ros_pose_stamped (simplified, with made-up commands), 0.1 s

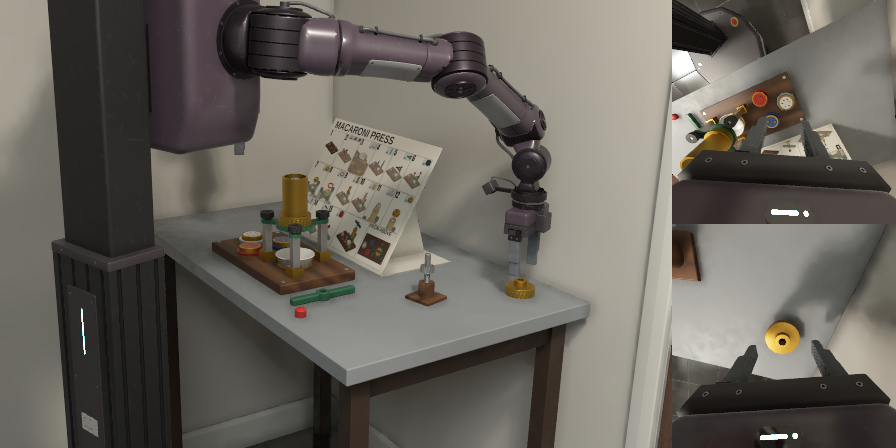R 582 -410 63, 0 0 -100, 100 8 0, 77. L 387 200 243, -1 0 -100, 72 70 -1, 47. Base. Camera -910 -1163 630, 74 61 -29, 64 -76 2
right_pose: {position: {x: 0.5815, y: -0.4095, z: 0.0628}, orientation: {x: -0.678, y: -0.735, z: 0.000, w: 0.001}}
right_gripper: {position: 0.0774}
left_pose: {position: {x: 0.3867, y: 0.1999, z: 0.2432}, orientation: {x: -0.389, y: -0.921, z: 0.002, w: 0.002}}
left_gripper: {position: 0.0475}
base: {forward: 0.0000, left: 0.0000, turn_left: 0.000}

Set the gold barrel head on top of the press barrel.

right_pose: {position: {x: 0.5812, y: -0.4078, z: 0.0636}, orientation: {x: -0.678, y: -0.735, z: 0.000, w: 0.001}}
left_pose: {position: {x: 0.3866, y: 0.2000, z: 0.2432}, orientation: {x: -0.389, y: -0.921, z: 0.002, w: 0.002}}
